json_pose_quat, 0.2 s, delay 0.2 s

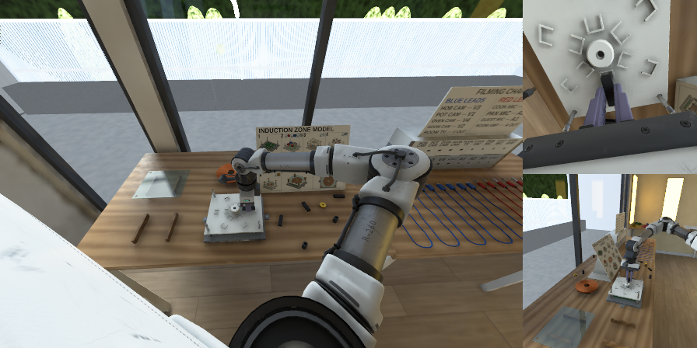R 591 259 79, 0 0 -100, 88 48 0, 14. Base. Camera 245 36 630, 66 32 -68, 44 -90 0
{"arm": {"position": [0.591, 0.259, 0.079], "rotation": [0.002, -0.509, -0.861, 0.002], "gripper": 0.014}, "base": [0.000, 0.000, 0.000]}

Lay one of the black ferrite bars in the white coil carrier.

{"arm": {"position": [0.591, 0.259, 0.075], "gripper": 0.000}}
